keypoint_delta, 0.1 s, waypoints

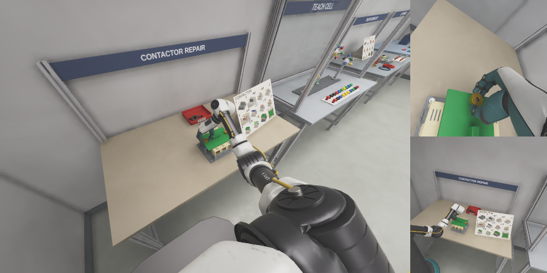R 4 586 536, 0 100 0, -98 0 -22, 20, tips 14 30 124, 23 65 125, 6 65 125, -10 42 56, -22 42 51. Base. Head -32 46. Camera 708, 0 72 69, 100 0 0

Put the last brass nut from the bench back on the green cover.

R500503500487499497514499503t501516495i499491497m500491496r500499500l501499500 B500500500 E503500
